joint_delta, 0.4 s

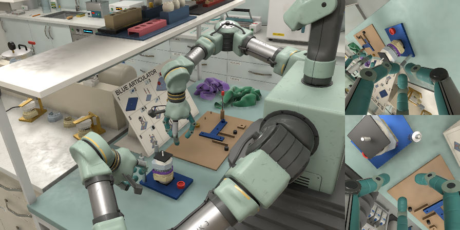R joints 104 18 -106 106 -107 90 -54, 450 -35 148, 1 0 -100, 37 -93 0, 48, tips 0 -33 145, 28 16 145, -27 16 145. L joints 36 52 -13 117 -119 115 108, 425 232 186, 10 -66 -74, -11 74 -67, 12, tips 0 14 147, 12 -7 146, -12 -7 147. Torso joints 447. Base. Camera -81 758 763, 50 -72 -48, -84 -54 -6

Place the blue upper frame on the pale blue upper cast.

R489657450572457477513486t500501502i500500502m499500502 L499501501499501500498501t500501500i500500500m500500500 B500500500
